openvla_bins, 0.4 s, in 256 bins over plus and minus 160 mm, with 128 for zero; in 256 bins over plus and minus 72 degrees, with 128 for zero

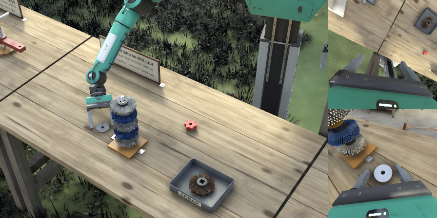R -261 66 2137, 14 98 -16, -99 13 -8, 78. L 574 -128 1629, 3 73 68, -95 -20 26, 110. Camera 1518, -3 -73 -68

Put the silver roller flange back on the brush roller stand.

128 131 129 128 128 128 181 128 128 128 128 128 128 255
